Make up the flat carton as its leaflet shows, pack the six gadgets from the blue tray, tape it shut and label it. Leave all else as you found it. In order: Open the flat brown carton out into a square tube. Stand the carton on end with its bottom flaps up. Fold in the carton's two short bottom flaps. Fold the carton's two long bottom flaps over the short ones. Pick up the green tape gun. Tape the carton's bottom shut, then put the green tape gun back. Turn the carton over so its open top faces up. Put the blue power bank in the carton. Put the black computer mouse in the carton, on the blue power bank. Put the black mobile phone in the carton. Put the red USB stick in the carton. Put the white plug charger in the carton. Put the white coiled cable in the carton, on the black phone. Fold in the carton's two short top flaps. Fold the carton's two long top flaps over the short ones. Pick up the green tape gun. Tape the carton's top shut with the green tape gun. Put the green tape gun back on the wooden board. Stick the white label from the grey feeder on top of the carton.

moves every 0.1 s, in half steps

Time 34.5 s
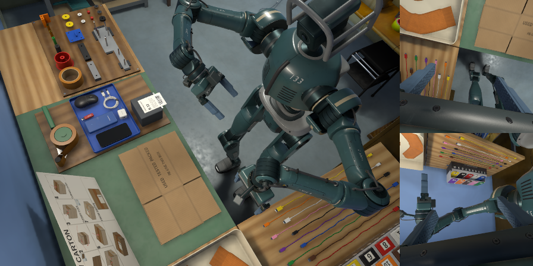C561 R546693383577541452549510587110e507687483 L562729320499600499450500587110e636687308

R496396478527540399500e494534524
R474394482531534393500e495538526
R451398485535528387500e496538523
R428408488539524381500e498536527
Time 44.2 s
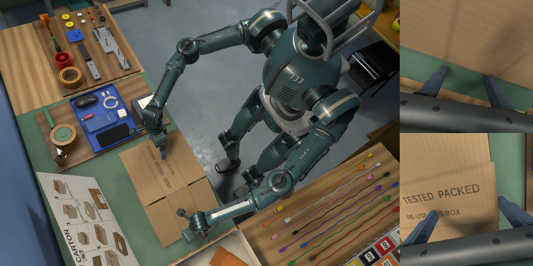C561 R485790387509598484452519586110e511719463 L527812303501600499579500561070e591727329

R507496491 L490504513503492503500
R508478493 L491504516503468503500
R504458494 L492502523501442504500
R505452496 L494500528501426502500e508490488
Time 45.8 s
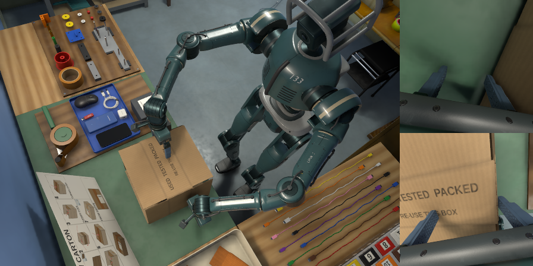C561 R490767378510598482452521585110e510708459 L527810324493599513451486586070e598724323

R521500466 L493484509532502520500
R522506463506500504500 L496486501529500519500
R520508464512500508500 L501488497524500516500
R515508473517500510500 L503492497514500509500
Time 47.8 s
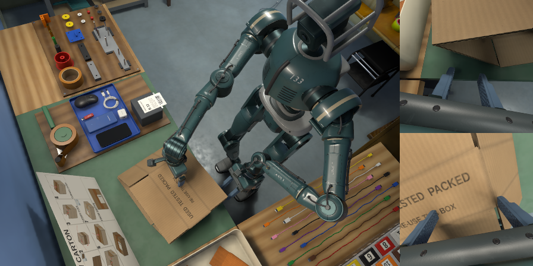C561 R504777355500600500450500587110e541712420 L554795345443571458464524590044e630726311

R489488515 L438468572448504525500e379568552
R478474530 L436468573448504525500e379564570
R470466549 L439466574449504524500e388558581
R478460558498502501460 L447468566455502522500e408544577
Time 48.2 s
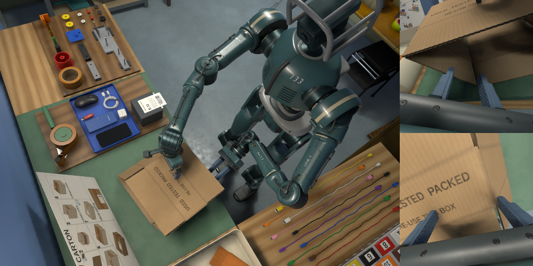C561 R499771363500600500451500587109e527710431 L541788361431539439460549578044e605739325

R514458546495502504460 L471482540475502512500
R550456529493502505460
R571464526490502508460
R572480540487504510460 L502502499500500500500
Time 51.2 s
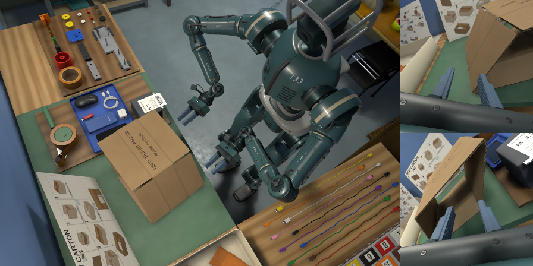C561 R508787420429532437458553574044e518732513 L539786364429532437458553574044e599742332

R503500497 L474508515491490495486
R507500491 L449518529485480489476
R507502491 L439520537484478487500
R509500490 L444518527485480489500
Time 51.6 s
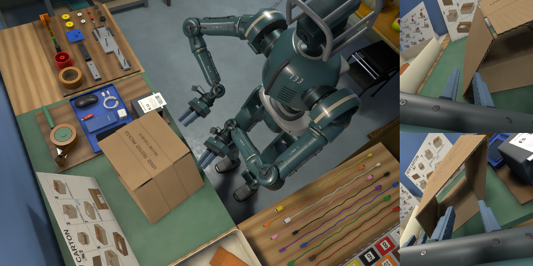C561 R509787418429532437458553574044e518733512 L528790370440529425453563562021e591747344

R508500488 L454518497491486493500e469504547
R508500488 L459520467497494497500e487492510
R509500490 L461520451
R509500490 L467518449500502500480
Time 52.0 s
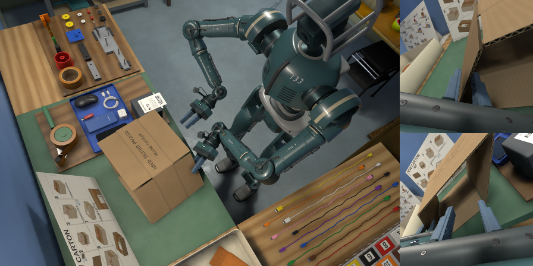C561 R511787416429532437458553574044e518735510 L519794363445528421451566558020e587747349

R509500490 L479510469
R509500490 L495504487
R509500490 L512500487
R507500491 L526502473
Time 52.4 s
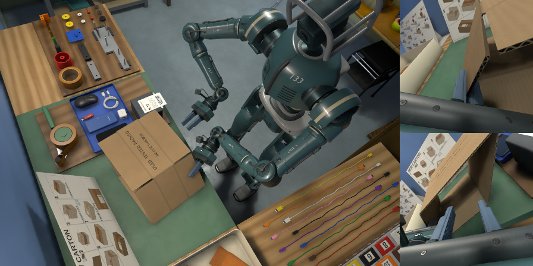C561 R512787414429532437458553574044e518736507 L518794360444528422452566558003e588746347

R507500491 L531502464
R509500490e496502484 L530502467e519490467
L520502479
L507502491
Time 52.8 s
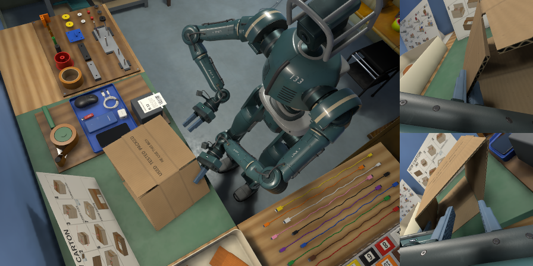C561 R514787412429532437458553574044e517737505 L524794353444528422452566558003e592745340

hold
hold
R470506501496494495486
R439514505490488491500
R425516506486484491500
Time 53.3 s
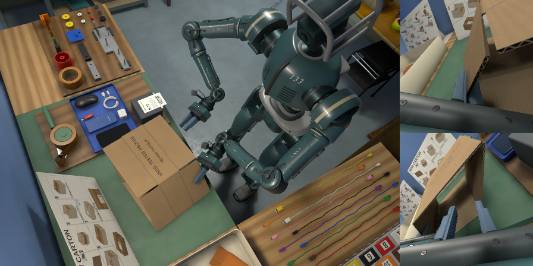C561 R510788413432532434457556571035e517734509 L524794353444528422452566558003e592745340

R429516505486484493489e510482546
R430514502488486492500e518500540
R435516498491488493500e518510529
R444518479496492495500e514524503
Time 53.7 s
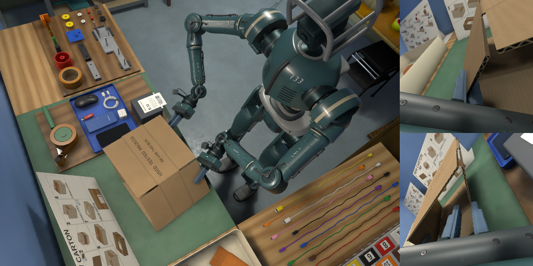C561 R492792413442528424453566559020e520733517 L524794353444527422452566558003e592745340

R456518459499496498500e509536479
R465518449e508542467
R467518451e508540465
R479512469e506526478
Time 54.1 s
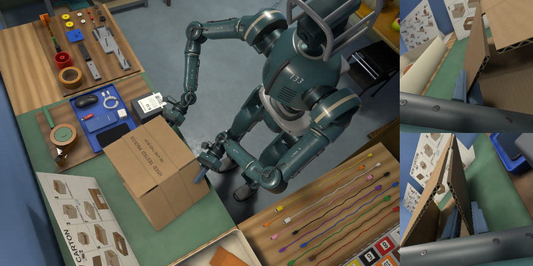C561 R483795404443528422453566558020e522741511 L524794353444527422452566558003e592745340

hold
hold
R500500500500500500480
R500500500
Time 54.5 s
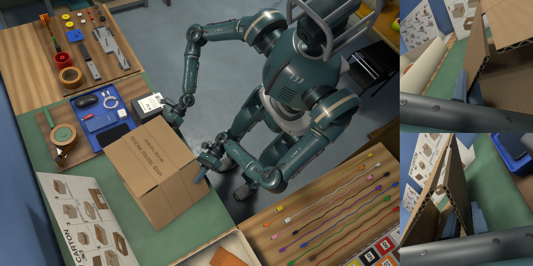C561 R482796403443528423453566558017e522742510 L524794353444527422452566558003e592745340

hold
hold
R500500500500500500500
hold
hold
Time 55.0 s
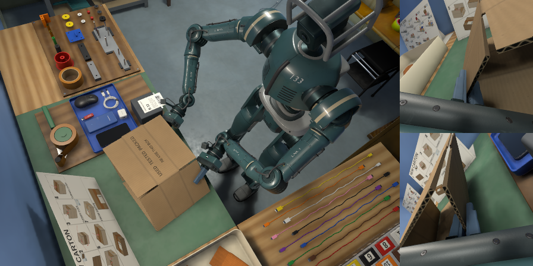C561 R483796403444528422453567558003e522742510 L524794353444527422452566558003e592745340

R503486503505508496504 L503492501496494501504
R510470503510514492500e491484506 L503480503493488505500
R507448502517516489500e479462502 L503458503501488504500
R508436503525514486500e467440492 L503438503511490500500
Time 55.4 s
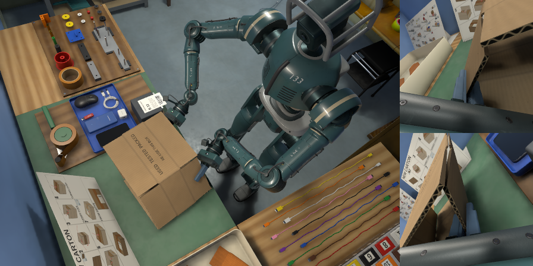C561 R485788403440539430463564568003e520738511 L525788354448527419447564555003e591744341

R508428503533512487500e458424482 L503426501520490496500
R510428504542508492500e458420471 L504420500533490497500
R509424505551502497500 L504412499544492498500
R507426506554496500500 L503414497551490497500
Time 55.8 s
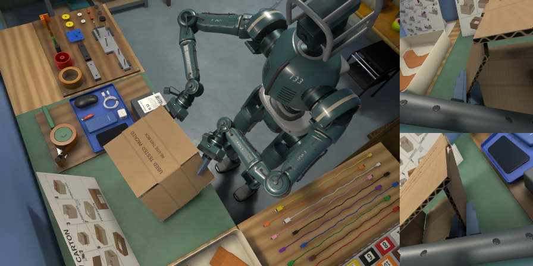C561 R487772403442563448468541585003e511720506 L525771354454551427445548568003e593737333

R505430507554492500500 L500422496551488497500
R504436505553490498500 L500430494550484495500e509476479
R501442504553488498500 L498436494550482495500e502474484
R500448504553484498500 L497442493547480494500e498464484
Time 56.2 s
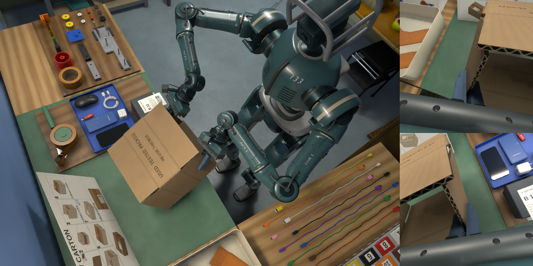C561 R489759404449581471459508591003e507704496 L525756354462577449439521576003e595731328

R501454504551482497500 L496452491546478492500e495452483
R501460502550480495500 L494458490546474490500e495448483
R498466501549478493500 L491466488543472489500e491448488
R496474501546474492500 L491474488542470487500e494450490
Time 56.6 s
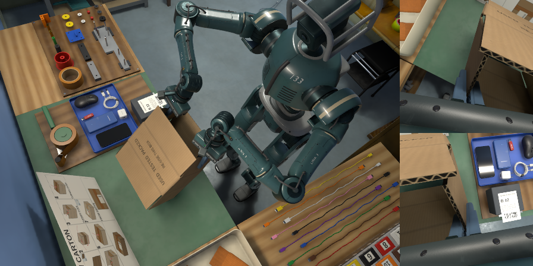C561 R490750404459591493443481580003e506694484 L524747352475593473427500568003e595721324

R496480501544474491500 L489480487540470486500e493452492
R496484500538478487500 L489486487535474480500e487454499
R496486500532486483500e509478453 L489490487529482476500e481452506
R493488498523502476500e510482455 L487494488518500469500e470446516
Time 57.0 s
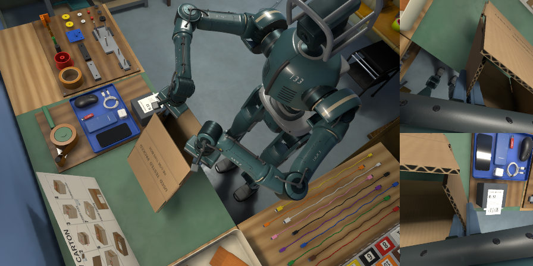C561 R490747404473595511429472565003e507689474 L521743350492600496418496557003e593711323

R492490497515520473500 L487498488512518465500e457442528
R492498497514528471500 L487504488509526464500e452448536
R490504496514528471500 L486512486509528464500
R490510496514528471500 L486518486509528464500
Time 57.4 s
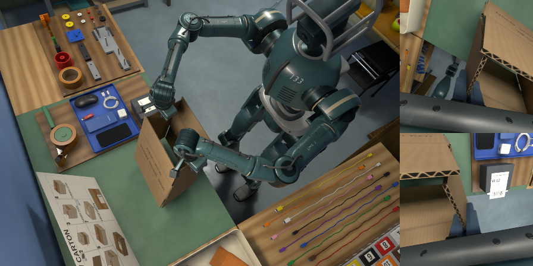C561 R489746403501597523437483575003e509691464 L518744348518598504431510572003e583702331

R490514496515528473500 L488522485511528468500
R490520496515524479500 L491528488510524472500e447496568
R492524497514520486500 L492530490507520480500
R492526497513518489500 L492530490506518483500
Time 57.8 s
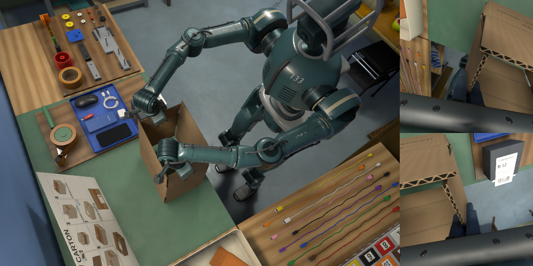C561 R488750401521593529446486583003e513696452 L516749347534594507445514582003e572702345

R494526500509512494500 L498528494504512488500
R496524501504506500500 L501524497500506494500
R498518501 L503518497
R496516501 L503516497
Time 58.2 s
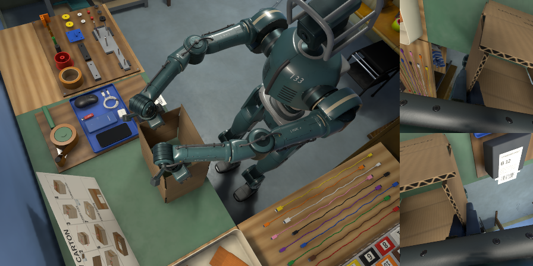C561 R488755401527591530451486586003e515700447 L515754346539592508450514586003e568704354

R496510501 L503510497
hold
hold
R496502501503498501540 L503502497497500497490
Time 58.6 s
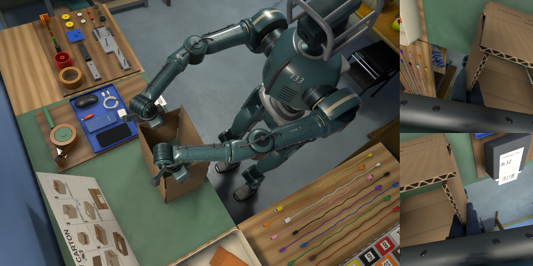C561 R487756401526592530451486586003e515701447 L515755346539592507450514586003e568704354

R496502501503498501540
R499504503501498504540
R502502499501498502532
hold
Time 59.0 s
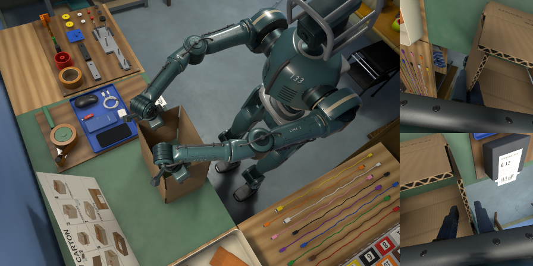C561 R487756401525592531450485585034e515701447 L515755346539592506451515586003e568704355

hold
hold
hold
R497496497494502500500
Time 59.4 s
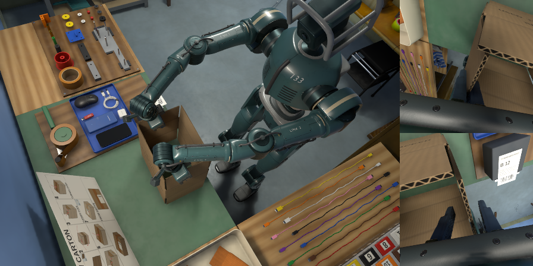C561 R487756401525592531450485586044e515701447 L515755346539592506451515586003e568704355

R494484490478504498500
R489472483462506498500
R488466481458506497500
R494470479460506501500
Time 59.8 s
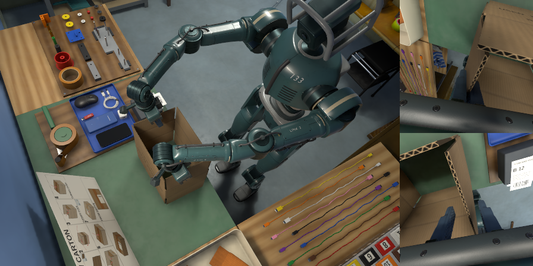C561 R485750398527596505454508588044e510699458 L515755346539592506451515586003e568704355

R503484475463506510500
R510494472462506513500e481498572
R515498473457506506500
R517500472451506496500
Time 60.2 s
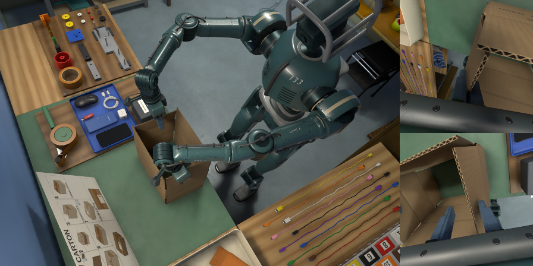C561 R487748392520595475457531585044e507699473 L515755345539592506451516586003e568705354

R518504469448506488500
R518510469448504482500 L501502504
R517516472450500477500
R516520474451500474500
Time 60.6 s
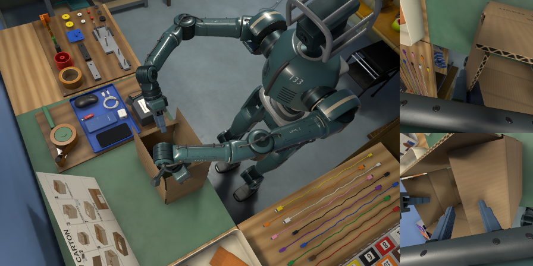C561 R490749387530575441466566567044e506710486 L515755345539592505451516586003e568705354

R515520477450500472500
R513520480450498472500
R513522480453498474500e523572508
R512526480456500477500 L500502504504500499540
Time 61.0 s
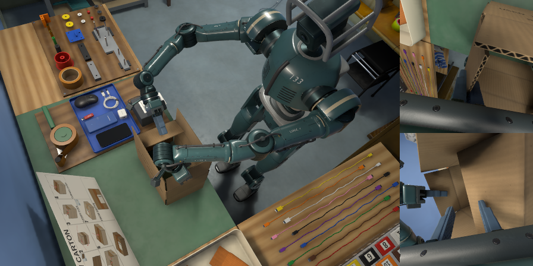C561 R491752384540544420480590539044e509725491 L516755345540592505451517585004e568705354

R510532483459500478500 L498502507504500500540
R510536487464498480500 L498502507503498501540
R508532493474498484500 L500500504502498499540
R507524495484500491500 L498498505501500502540
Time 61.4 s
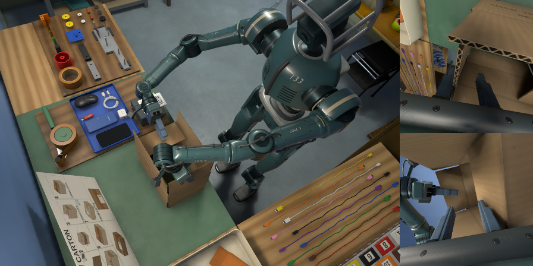C561 R492757382544519412491598517043e515738489 L516756346540591506450516585042e568705354

R505516496 L495490515498504512540
L495484521497504520540
L498480522498504522540e537490436
L495476530497504525540e535484447
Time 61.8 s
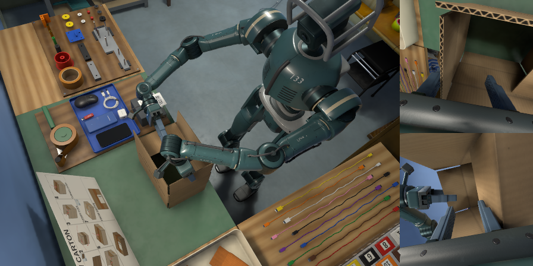C561 R492757382544517412492599515043e516740489 L515752350526596503451510587078e574704342

L491470538495506532537
L493468542497508536500
L491468542497508536500
L487480542498504522500
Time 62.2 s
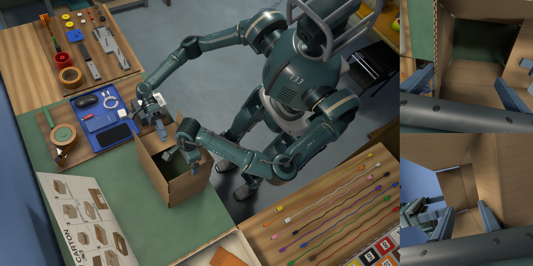C561 R492757382544517412492599515043e516740489 L513746359502600500454501589110e582701332

L480498542499502509500
L478510543
L479518540
L482522535
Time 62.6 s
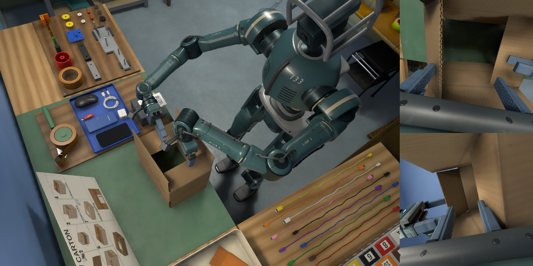C561 R492757382544517412492599515043e516740489 L509748366500600499454501589110e579702336

L482524531
L484528530
L486532529
L487536527
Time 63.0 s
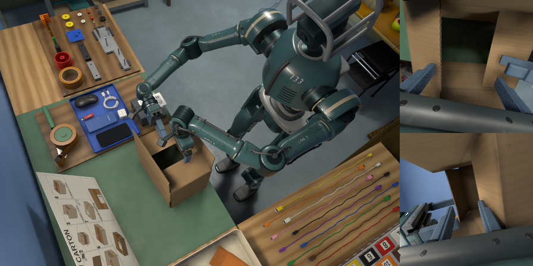C561 R492757382544517412492599515044e516740489 L507753372500600499454501589110e575705341

R502508499502498499493 L486538525
R488484524509502486500 L488540520
R469452557520508468500 L493540516
R456446567528514457500e484452552 L497538508
